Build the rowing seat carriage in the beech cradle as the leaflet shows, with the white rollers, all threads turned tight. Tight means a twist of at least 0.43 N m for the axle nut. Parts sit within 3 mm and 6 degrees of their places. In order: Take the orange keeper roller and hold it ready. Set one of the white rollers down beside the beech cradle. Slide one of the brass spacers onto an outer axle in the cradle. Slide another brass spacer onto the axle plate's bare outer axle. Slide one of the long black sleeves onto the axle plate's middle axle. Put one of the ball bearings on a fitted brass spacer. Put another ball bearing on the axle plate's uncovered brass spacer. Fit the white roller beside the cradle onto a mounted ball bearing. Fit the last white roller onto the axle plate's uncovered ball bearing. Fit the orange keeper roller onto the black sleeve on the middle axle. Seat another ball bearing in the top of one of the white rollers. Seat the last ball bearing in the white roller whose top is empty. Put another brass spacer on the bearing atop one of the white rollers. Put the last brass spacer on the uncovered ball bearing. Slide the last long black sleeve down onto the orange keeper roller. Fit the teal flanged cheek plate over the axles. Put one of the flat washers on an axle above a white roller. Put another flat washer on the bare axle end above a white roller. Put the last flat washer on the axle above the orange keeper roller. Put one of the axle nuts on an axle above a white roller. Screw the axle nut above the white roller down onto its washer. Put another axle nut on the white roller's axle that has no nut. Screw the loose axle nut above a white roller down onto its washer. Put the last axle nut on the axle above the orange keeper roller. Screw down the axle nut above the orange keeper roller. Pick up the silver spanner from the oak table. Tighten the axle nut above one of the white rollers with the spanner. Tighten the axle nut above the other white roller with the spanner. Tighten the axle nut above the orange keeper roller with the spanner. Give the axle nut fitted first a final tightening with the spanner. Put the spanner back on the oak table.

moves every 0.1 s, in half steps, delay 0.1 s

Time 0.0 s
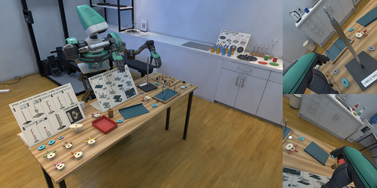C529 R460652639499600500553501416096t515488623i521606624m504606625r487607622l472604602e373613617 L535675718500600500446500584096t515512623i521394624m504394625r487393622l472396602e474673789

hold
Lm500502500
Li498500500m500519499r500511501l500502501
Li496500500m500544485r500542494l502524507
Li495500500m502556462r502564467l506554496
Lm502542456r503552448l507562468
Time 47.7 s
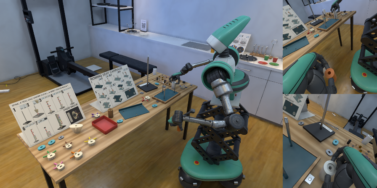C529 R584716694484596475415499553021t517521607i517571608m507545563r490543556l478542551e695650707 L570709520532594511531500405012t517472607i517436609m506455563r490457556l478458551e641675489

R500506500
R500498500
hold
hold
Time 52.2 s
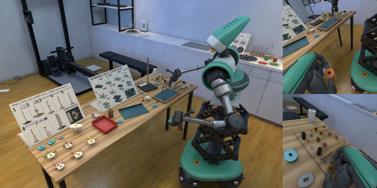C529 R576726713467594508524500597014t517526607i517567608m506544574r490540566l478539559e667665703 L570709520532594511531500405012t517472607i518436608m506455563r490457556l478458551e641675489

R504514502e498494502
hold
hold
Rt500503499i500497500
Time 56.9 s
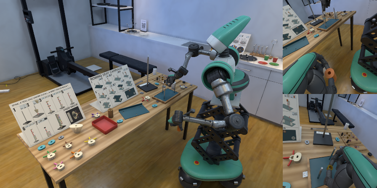C529 R561692638466594492478500598004t518533606i518559608m506545563r490543556l478542551e620628690 L570709520532594511531500405012t517472607i518436608m506455563r490457556l478458551e641674489

R492504498
R478510497t499505498i502492496
R472516495
R478520497
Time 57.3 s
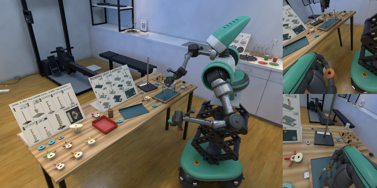C529 R558694638467594492478500598004t517533607i519559608m506545563r490543556l478542551e619629688 L570709520532594511531500405012t517472607i518436608m506455563r490457556l478458551e641674489

R490518498
R498516500
R500510500
hold
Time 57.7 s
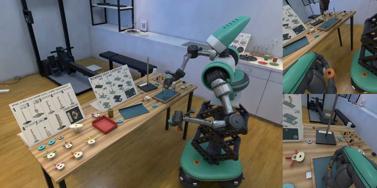C529 R556697638467594492478500598004t517533607i519558608m506545563r490543556l478542551e618631687 L570709520532594511531500405012t517472607i518436608m506455563r490457556l478458551e641674489

hold
hold
R500528500
R500556500
R500578500
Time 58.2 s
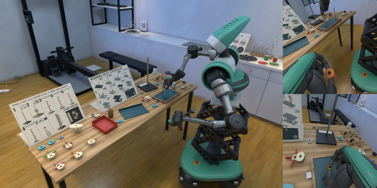C529 R556699637466594492478500598004t517533607i519558608m506545563r490543556l478542551e618631687 L570709520532594511531500405012t517472607i518436608m506455563r490457556l478458551e641674489

R500580500
R500582500
R500576502
R500560502
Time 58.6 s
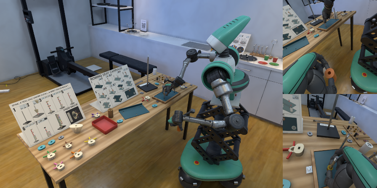C529 R556718637467594492478500598004t516533607i519558608m506545563r490543556l478542551e617641683 L570709520532594511531500405012t517472607i518436608m506455563r490457556l478458551e641674489

R500540500t501504498i501494497
R500520500t500501499i500498499
Rt500499500i500501500
Rt500498500
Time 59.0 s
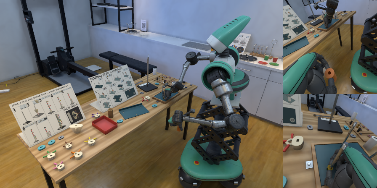C529 R556725637466594492478500598004t517533607i519558608m506545563r490543556l478542551e616644682 L570709520532594511531500405012t517472607i518436608m506455563r490457556l478458551e641674489

Rt500497501i500502500
Rt500497501i500503500
Rt500495500i499507500m500500502r500499501l500499501
Rt500495500i498507499m500499505r500498504
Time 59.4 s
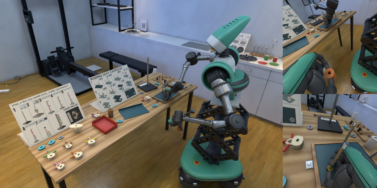C529 R556725637466594492478500598009t516529608i519561608m506545563r490543556l478542551e616644682 L570709520532594511531500405012t517472607i518436608m506455563r490457556l478458551e641674489

Rt500498499m500500506r500499503l501498505
Rt501500499m500500506r500499507l501499504
Rm500500506
Rr500499505l501498503
